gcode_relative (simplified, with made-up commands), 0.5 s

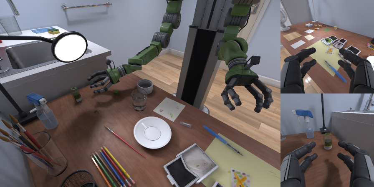R 761 -174 72, 93 -28 -24, -29 -96 0, 58, tips 18 -38 147, 18 37 146, -18 37 146, -18 -37 146. L 503 423 160, 72 56 -41, 61 -79 0, 62, tips 18 39 146, 18 -39 146, -18 -39 146, -18 39 147. Camera 971 411 459, -54 -58 -62, -73 69 -1

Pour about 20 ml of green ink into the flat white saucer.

T1 G91 G1 X53.3 Y-20.2 Z-22.3 A0.5 B-0.3 C1.9 S50.9
T1 M100 (thumb) 0.0 -0.3 1.1
T1 M100 (index) 0.0 3.8 1.0
T1 M100 (middle) 0.0 3.8 1.0
T1 M100 (ring) 0.0 -3.8 1.0
